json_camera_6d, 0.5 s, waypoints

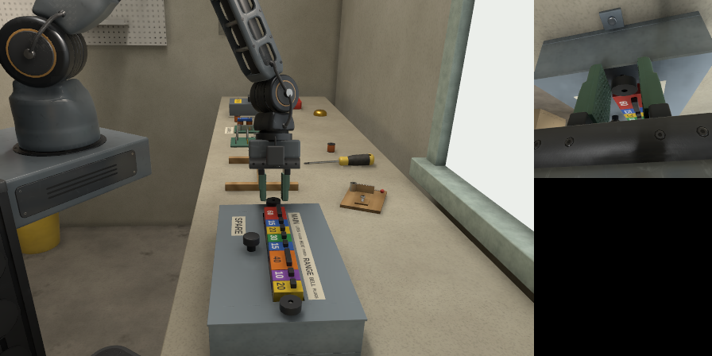R 13 31 802, 0 100 9, 100 0 5, 30. Base. Camera 404, 1 -93 -37
{"arm": {"position": [0.013, 0.031, 0.802], "rotation": [-0.052, -0.095, 0.994, 0.999, -0.004, 0.052], "gripper": 0.030}, "base": [0.000, 0.000, 0.000]}

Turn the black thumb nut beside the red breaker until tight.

{"arm": {"position": [0.009, 0.031, 0.802], "rotation": [-0.053, -0.099, 0.994, 0.999, -0.011, 0.052], "gripper": 0.030}, "base": [0.000, 0.000, 0.000]}
